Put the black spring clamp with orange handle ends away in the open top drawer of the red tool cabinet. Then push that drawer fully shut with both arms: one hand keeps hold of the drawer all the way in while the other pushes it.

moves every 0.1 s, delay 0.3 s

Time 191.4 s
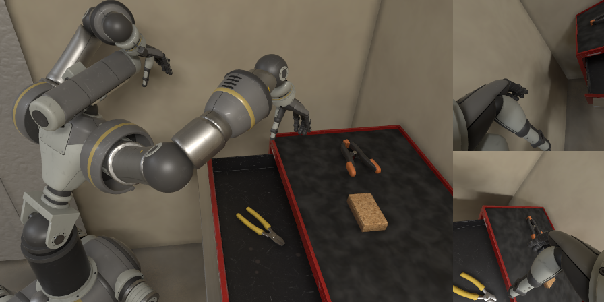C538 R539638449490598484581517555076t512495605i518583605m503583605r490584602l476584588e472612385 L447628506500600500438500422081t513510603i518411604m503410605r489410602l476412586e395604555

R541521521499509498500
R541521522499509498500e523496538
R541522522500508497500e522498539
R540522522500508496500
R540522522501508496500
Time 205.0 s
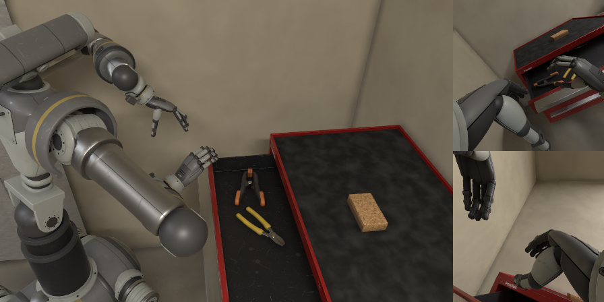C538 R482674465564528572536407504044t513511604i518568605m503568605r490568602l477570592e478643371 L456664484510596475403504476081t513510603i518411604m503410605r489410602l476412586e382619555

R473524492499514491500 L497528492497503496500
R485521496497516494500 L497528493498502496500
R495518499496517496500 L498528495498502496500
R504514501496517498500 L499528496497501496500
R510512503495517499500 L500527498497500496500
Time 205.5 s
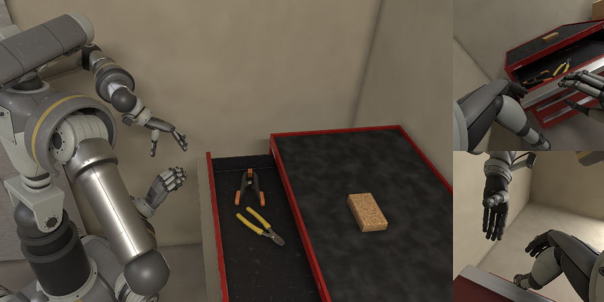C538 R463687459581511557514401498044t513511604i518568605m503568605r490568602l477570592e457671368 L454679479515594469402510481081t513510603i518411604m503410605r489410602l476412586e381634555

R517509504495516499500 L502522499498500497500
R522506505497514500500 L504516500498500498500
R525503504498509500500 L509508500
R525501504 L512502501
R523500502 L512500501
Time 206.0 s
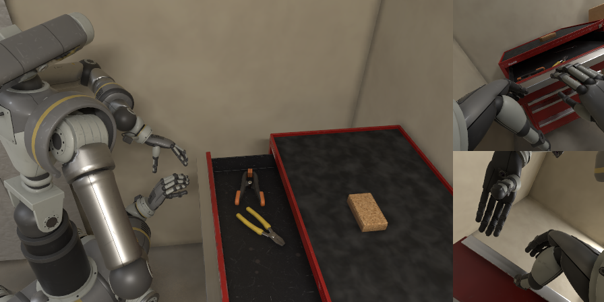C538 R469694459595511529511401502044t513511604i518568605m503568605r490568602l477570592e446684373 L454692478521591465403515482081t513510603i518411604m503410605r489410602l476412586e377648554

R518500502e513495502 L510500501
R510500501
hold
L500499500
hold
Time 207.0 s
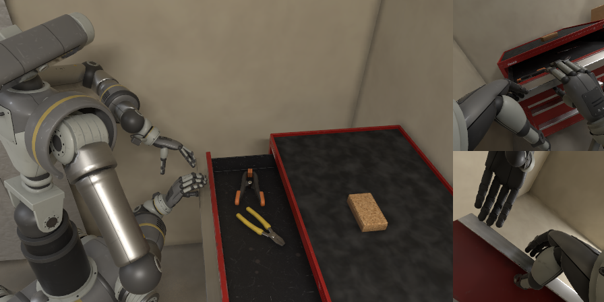C538 R481695460597511523511401503043t513512604i518567605m503567605r490567602l477569592e451684376 L460693478522591464403516482081t513510603i518411604m503410605r489410602l476412586e379649553

Rt500510500i500489500m500488500r500488500l500489500
Rt500497500i500495500m500495500r500495500l500495500
Ri500497500m500495500r500495500l500495500
Rt501513496i500494497m500497498r500499499l500495500
Rt503528490i499488495m500495497r500497499
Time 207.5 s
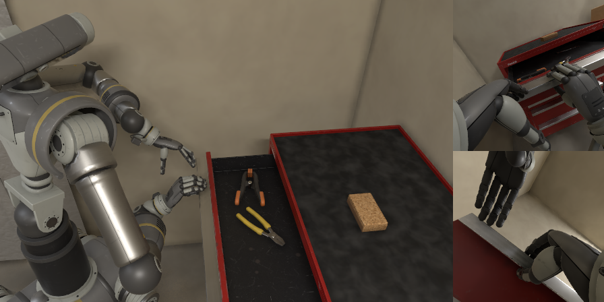C538 R481695460597511523511401503018t513522605i518552606m503552606r490552602l477554592e451684376 L460693478521591464403516482081t513510603i518411604m503410605r489410602l476412586e379649553

Rt504536485i499483492m500492495r500495498
Rt503532486i499482492m501491495l501497499
Rt503530487
hold
Rm500491497r501495498
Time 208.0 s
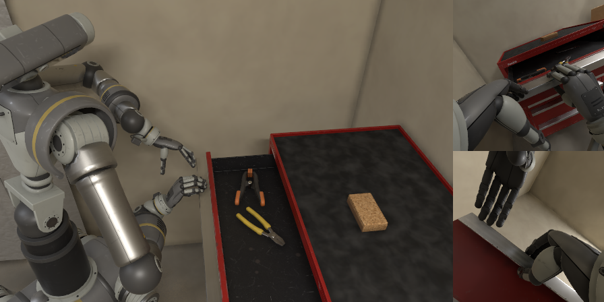C538 R481695461597511523510401503015t513524604i517551605m503551605r489551602l477549592e451684377 L460693478521591464403516482081t513510603i518411604m503410605r489410602l476412586e379649553

L501500500
L506500501
R499499500 L512500501
R505499501 L515500502
R513499502 L519501502m500495499
R523500503 L527501503m500492499r500493498
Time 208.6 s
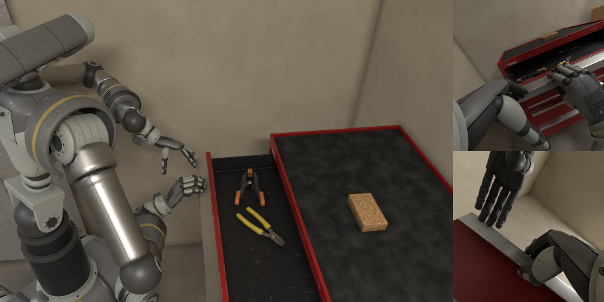C538 R481695460597510523510401503015t513523604i518550605m503551605r490550602l477549592e451684377 L462693478521591464403516482081t513510603i518411604m503413606r490412603l476412586e380649552

R530500504 L534501504m500490499r500491498
R537500505 L541501504m500489499r500490497
R541500505 L546501505m500488498r500489497
R543500505 L548501505m500488498r499489496e528486481
R543500505 L548500505m500487497r499489496e527493478
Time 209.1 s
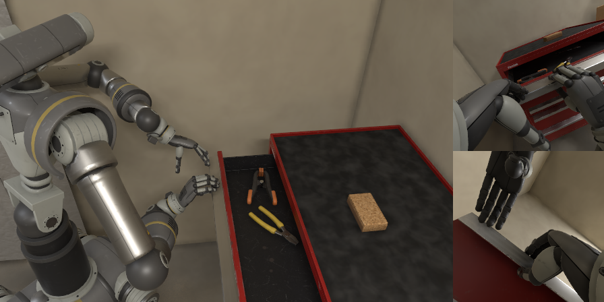C538 R492695462597510523509400503015t513523604i518550605m503551605r490550602l477549592e455682378 L474693480522591464403516481081t513511603i518411604m503416606r490415604l476412586e386647549

R542500505 L548499505m500487497r499489496e522507474
R541500505 L547499506m500486497r500488496e520516471
R535500505 L542499505m500486497r500488496e518513471
R529500504 L535500504m500485497e518504474
R521500503 L527499503r500488496
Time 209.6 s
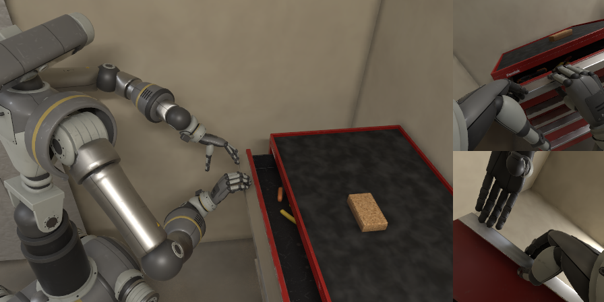C538 R517695465597510523509400503015t513523604i518550605m503551605r490550602l477549592e463679382 L498693482521591464403515481081t513511603i518411604m503414606r489413603l476412586e399645538

R515500502 L522499503m500486497r500488496
R511500502 L518499503m501486496
R508500502 L515499502
R505500501 L512499502m500486496r499489495
R502500501 L509498501
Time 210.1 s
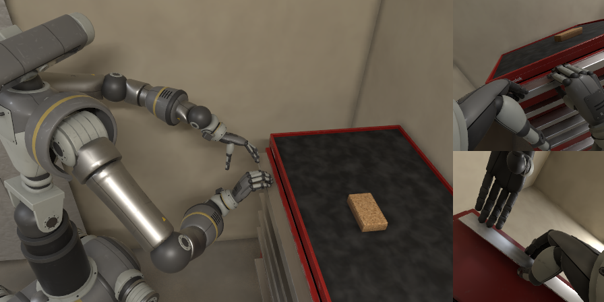C538 R532695466597510523509400503015t513523604i518550605m503551605r490550602l477549592e467678386 L512694484521591464403515481081t513511603i518411604m503412606r490410603l476412586e407647526

L505498501
Lr499490496
hold
Lm500485496
Rt502524491i499487495m500494497r500496499
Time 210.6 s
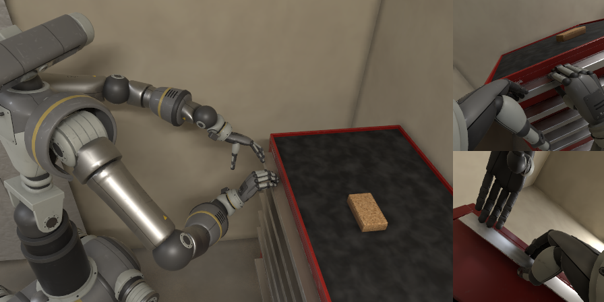C538 R535695467597510523509400503015t513523604i518550605m503551605r490550602l477549592e468678388 L516694484521591464403515481081t513511603i518411604m503412606r490410602l476412586e410646522

Rt500509498i499496499m500498499r500499500l500499500 L498499500
Rt500499500i500501500m500501500r500501500l500501500 L493499500
L487498500
Ri500501500m500501500r500501500l500501500 L483499499m501492497r500496498
Rt500500499r500501500l500501500 L480500498m500505501r501506502
Rt500498500i500503500m500503500r500503500l500503500 L479500498m500511503r501509503
R500500500t500495500i500508500m500509500r500508500l500508500 L479500498m500512503r500509503
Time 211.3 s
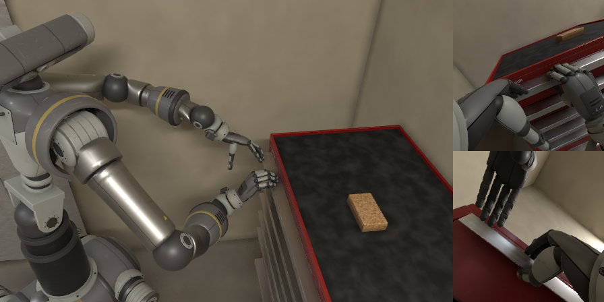C538 R535695467597511524510401503020t513520604i518552605m503552605r490552602l477550592e468678388 L512693484522591464403516482081t513511603i518411604m503398602r489400599l476412586e407647527

R499500500t500491500i500511500m500511500r500509500l500514500 L480500497r500505502
R493500499t500490500i500512500m500512500r500510500l500514500 L481500497
R484500498t500490500i500512500m500511500r500511500l500513500 L482500498
R474500497t500490501i500511500m500511500r500512500l500513499 L483500499
R467499497t500489500i499511500m500511500r500514500l500511499 L485500498
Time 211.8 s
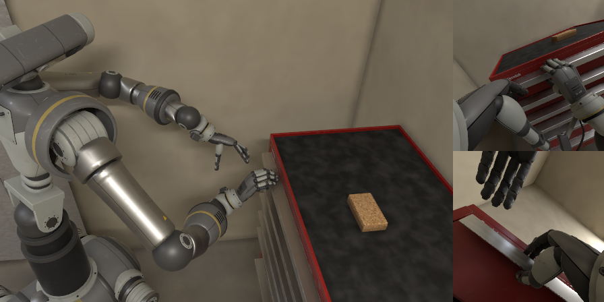C538 R534695467597511524511401503032t513516604i518560605m503560606r490559602l477558592e468678388 L502693483522591464403516482081t513511603i518411604m503409605r489409602l476412586e401649534

R462500496t500493500i499508500m500508500 L487500498
R461500495r500506500l500504498e491500490 L489500499
R466500496i500502500e493500493 L492500499
R475499497 L495501499
R486501498
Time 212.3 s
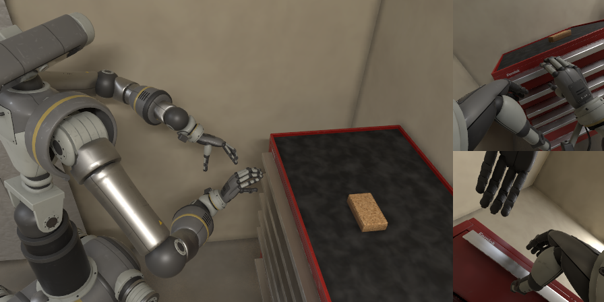C538 R520695465597511524511401503064t512501605i518577606m503577606r490577602l477577591e464679383 L493693482522591464403516482081t513510603i518411604m504410605r489410602l476412586e396651539

hold
hold
L500499500
hold
hold
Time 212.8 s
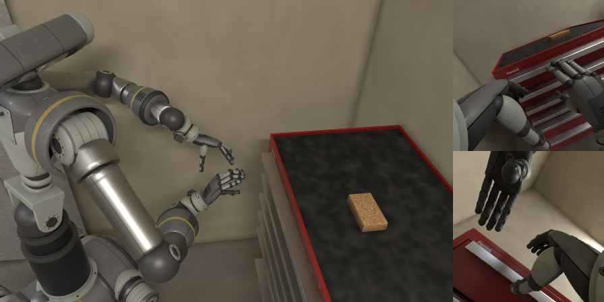C538 R508695464597511523511401503066t512500604i518578606m503578606r489579602l478577591e461679380 L491694482522591464403516482081t513510603i518411604m504410605r489410602l476412586e395651540

hold
hold
hold
hold
hold
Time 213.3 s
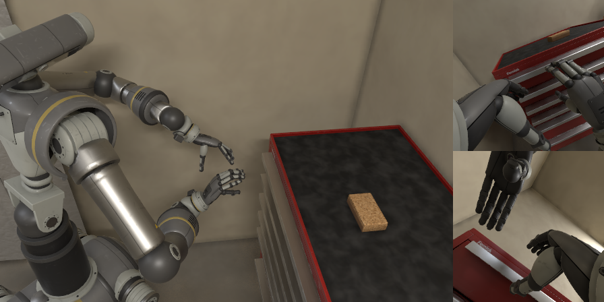C538 R508695464597511524511401503066t512500604i518578606m503578606r489579602l478577591e461679380 L491693482522591464403516482081t513510603i518411604m504410605r489410602l476412586e395651540

hold
hold
hold
hold
hold
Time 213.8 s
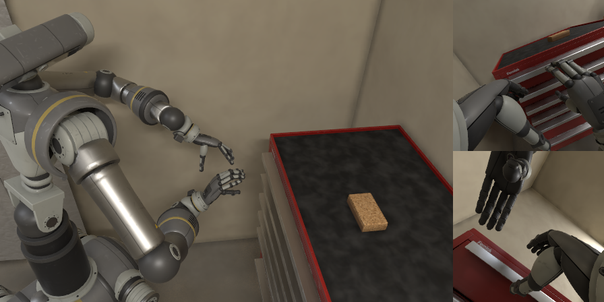C538 R508695464597511524511401503066t512500604i518578606m503578606r489579602l478577591e461679380 L491693482522591464403516482081t513510603i518411604m504410605r489410602l476412586e395651540

done
